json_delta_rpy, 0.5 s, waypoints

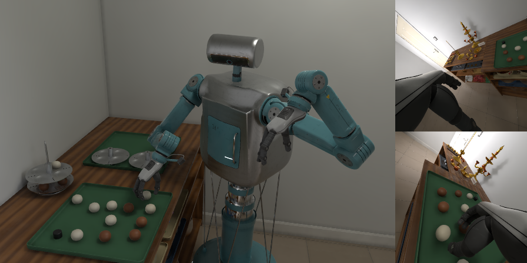R 491 -35 75, 0 -1 -100, 100 -1 0, 46, tips 15 17 124, 21 77 125, 4 77 125. L 358 440 401, 0 0 -100, -100 0 0, 96, tips 15 12 123, 21 -106 124, 4 -106 125. Base. Camera 1117 1003 841, -59 -71 -38, -77 63 2

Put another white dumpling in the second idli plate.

{"right": {"position": {"x": -5.0, "y": 18.8, "z": -5.0}, "rotation": {"roll": 0.6, "pitch": 0.2, "yaw": 1.0}, "thumb": {"thumb_x": 0.1, "thumb_y": 0.2, "thumb_z": 0.0}, "index": {"index_x": 0.0, "index_y": 0.2, "index_z": 0.0}, "middle": {"middle_x": 0.0, "middle_y": -0.4, "middle_z": -0.1}}, "left": {"position": {"x": -0.1, "y": -0.1, "z": 0.3}}, "base": {"forward": -0.2, "left": 0.0, "turn_left": 0.0}}
